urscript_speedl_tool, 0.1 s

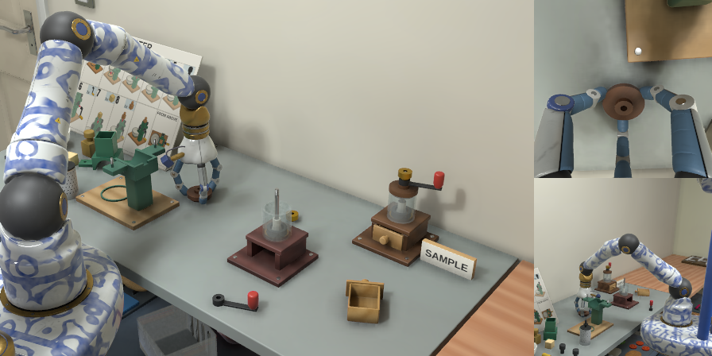R -160 831 1475, 1 100 1, -28 -1 96, 52, tips 0 -34 146, 30 17 146, -29 16 146. Base. Camera 1708, 0 47 88, 100 0 0

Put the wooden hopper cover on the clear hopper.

speedl(in_tool([-0.013, -0.007, -0.109, 0.00, 0.00, 0.00]), a=5)
rq_move(189)
set_thumb([0.000, 0.000, 0.000])
set_index([0.000, 0.000, 0.000])
set_middle([0.000, 0.000, 0.000])
set_base([0.000, 0.000, 0.00])
